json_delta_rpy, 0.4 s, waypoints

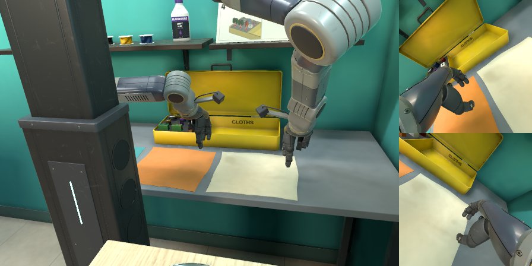R 248 -397 60, 1 7 -100, 100 1 1, 46, tips 15 17 124, 24 77 125, 6 78 125, -10 40 66, -22 39 60. L 264 -134 92, 2 -5 -100, -100 1 -2, 45, tips 15 -17 124, 24 -77 125, 6 -77 125, -10 -40 66, -22 -39 59. Base. Camera -551 -370 480, 88 27 -39, 26 -96 -6

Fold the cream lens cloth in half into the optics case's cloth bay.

{"right": {"position": {"x": -3.5, "y": -10.1, "z": -8.5}, "rotation": {"roll": 0.1, "pitch": 0.0, "yaw": 0.1}, "thumb": {"thumb_x": 0.1, "thumb_y": -0.2, "thumb_z": 0.0}, "index": {"index_x": 0.0, "index_y": 0.2, "index_z": 0.0}, "middle": {"middle_x": 0.0, "middle_y": 0.1, "middle_z": 0.0}, "ring": {"ring_x": -0.1, "ring_y": 0.2, "ring_z": -0.7}, "little": {"little_x": 0.2, "little_y": -0.1, "little_z": 0.0}}, "left": {"position": {"x": -19.8, "y": -56.9, "z": -33.1}, "rotation": {"roll": -0.4, "pitch": 0.7, "yaw": 0.8}, "thumb": {"thumb_x": 0.1, "thumb_y": 0.2, "thumb_z": 0.0}, "index": {"index_x": 0.0, "index_y": 0.6, "index_z": 0.0}, "middle": {"middle_x": 0.0, "middle_y": -0.1, "middle_z": 0.0}, "ring": {"ring_x": 0.0, "ring_y": 0.1, "ring_z": -0.5}, "little": {"little_x": -0.1, "little_y": -0.2, "little_z": -0.5}}, "base": {"forward": 0.1, "left": 0.0, "turn_left": 0.0}}
